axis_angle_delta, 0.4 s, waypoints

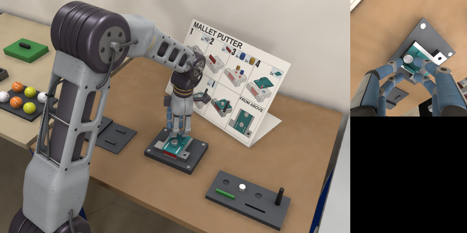R 800 -37 77, -8 10 -99, -75 -66 0, 21, tips 18 -19 147, 18 18 146, -18 18 146, -18 -19 147. Base. Camera 108 -421 842, 65 36 -67, 48 -88 -1

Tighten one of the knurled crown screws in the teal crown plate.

position: -0.6 -1.5 0.0; rotation: -0.01 0.01 1.00 54.8; gripper: 2.1; thumb: 0.0 0.0 0.0; index: 0.0 0.0 -0.1; middle: 0.0 0.0 0.0; ring: 0.0 0.0 0.0
base: 0.0 -0.1 0.0
